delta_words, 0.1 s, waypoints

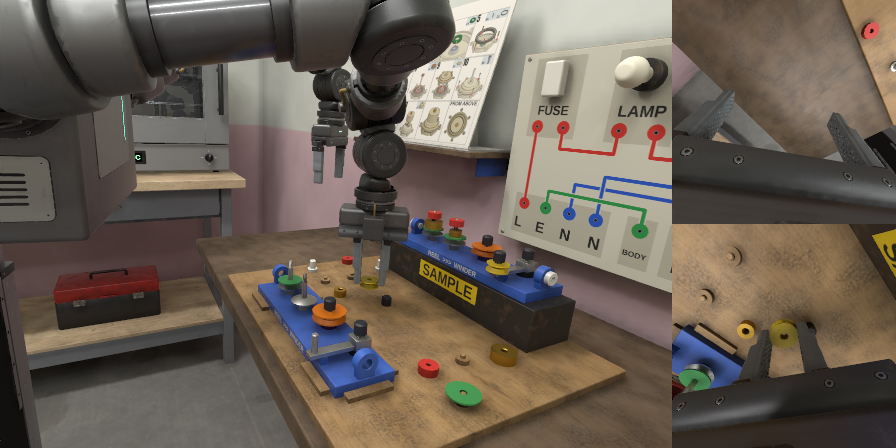R 71 262 650, 0 100 0, 99 0 -11, 30. L -10 141 992, 0 100 0, -40 0 -92, 110. Camera 316, 1 26 97, 100 -5 0

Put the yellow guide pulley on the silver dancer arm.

R left 30 up 30 near 80 cw 4 close 29 L right 1 up 1 near 1 tipaway 0
